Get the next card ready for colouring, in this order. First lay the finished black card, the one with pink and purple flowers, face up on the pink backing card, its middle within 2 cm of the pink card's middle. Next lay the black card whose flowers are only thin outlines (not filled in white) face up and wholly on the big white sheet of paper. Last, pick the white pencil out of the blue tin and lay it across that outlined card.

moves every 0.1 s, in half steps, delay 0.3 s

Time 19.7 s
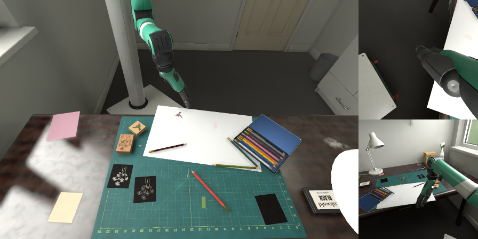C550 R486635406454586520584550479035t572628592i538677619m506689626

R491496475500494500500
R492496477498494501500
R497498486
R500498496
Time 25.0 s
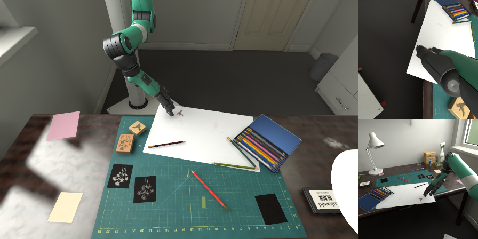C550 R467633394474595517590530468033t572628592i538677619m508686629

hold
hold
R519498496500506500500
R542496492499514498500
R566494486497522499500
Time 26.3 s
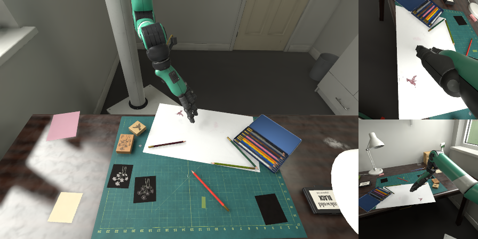C550 R498627389480595523569530434035t572628592i538677619m507689626

R570508513488534495500
R559512524488534495500
R553516532488534495500
R544520542485534494500
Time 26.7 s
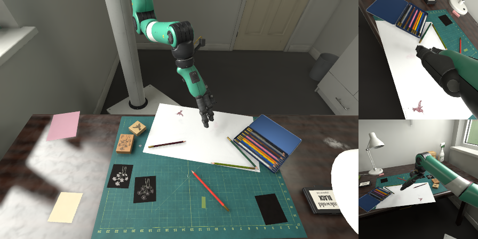C550 R519627388489597522545525414035t572628592i538677619m507689626

R535524549485532494500
R529526555484532495500
R523530561483532498500
R517534566483530498500
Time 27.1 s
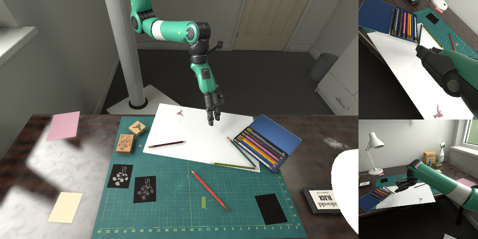C550 R531631395496599514522514403035t572628592i538677619m507689626

R515534567483530498500
R514534570484530500500
R514534570485530502500
R514538566486530503500
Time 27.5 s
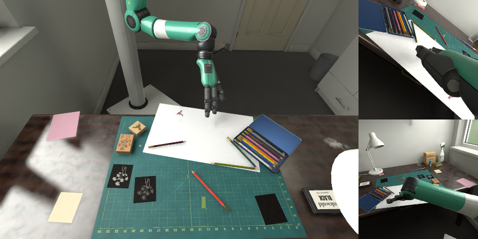C550 R535637407500600502501502400035t572628592i538677619m507689626

R514540561486528503500
R510548542492520502500
R506558522499510503500
R501562506
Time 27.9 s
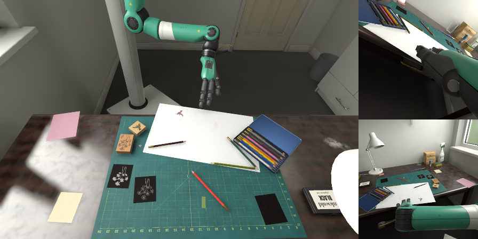C550 R538645421498599488477487403035t572628592i538677619m507689626

R497558495
R493538476500500500500
R489518460
R485504458
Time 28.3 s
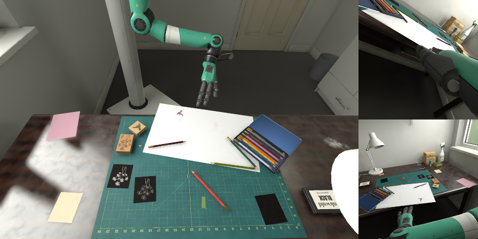C550 R540657427494598483469482407035t572628592i538677619m507689626

R486494464
R493480479
R497470495500500500500
R500464500
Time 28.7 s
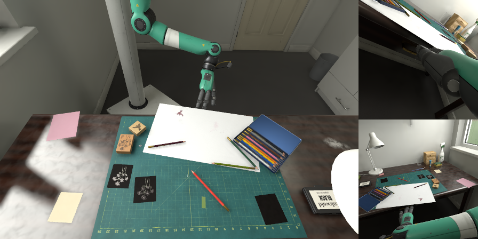C550 R537663420494598484469483407035t572628592i538677619m507689626

R501466497m500502498
R500474491
R499482482
R502488478
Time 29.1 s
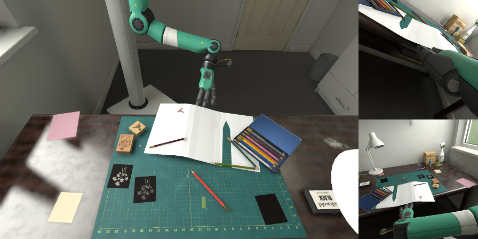C550 R536656417495599484468483407035t572628592i538677619m506689626

R502490478
R499494487
hold
hold
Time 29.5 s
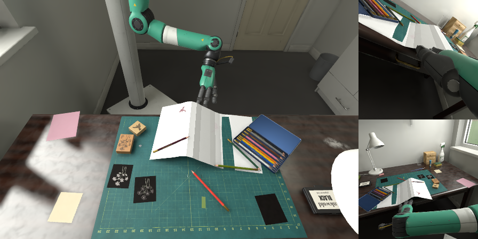C550 R537652414494599484468483407035t572628592i537677620m506690626

hold
R494500490500500504500
R487502482502498508500
R485502478502498508500
